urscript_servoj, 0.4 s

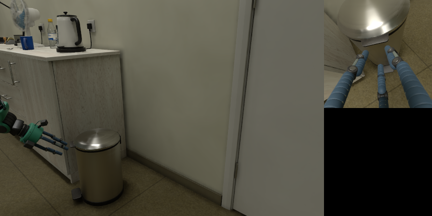R joints -52 78 57 21 -87 46 -60, 662 463 341, 71 -25 -66, -1 -94 35, 49. Torso joints 102. Camera 219 -648 924, 70 64 -32, 67 -74 -1
servoj([-0.9056, 1.3592, 0.9912, 0.3721, -1.5100, 0.7974, -1.0445])
rq_move(157)
set_torso([0.102])

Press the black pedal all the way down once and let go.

servoj([-0.8047, 1.5220, 0.9264, 0.2760, -1.5923, 0.5066, -0.9765])
rq_move(227)
